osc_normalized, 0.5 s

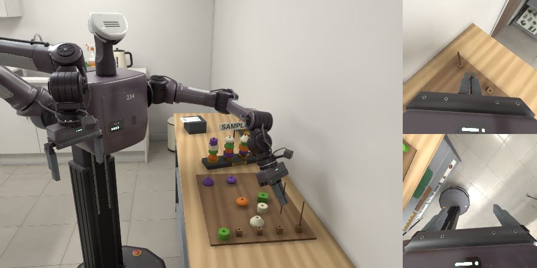R 332 -295 317, 0 0 -100, 0 -100 0, 110. L 699 198 120, 57 -8 -82, -13 -99 0, 3. Base. Camera 993 -640 702, -57 73 -38, 78 62 3

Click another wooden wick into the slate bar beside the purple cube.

[-0.003, 0.006, 0.002, 0.000, 0.000, 0.000, -1.00, -0.360, 0.628, 0.227, 0.009, 0.002, 0.316, 0.99, 0.000, 0.000, 0.000]
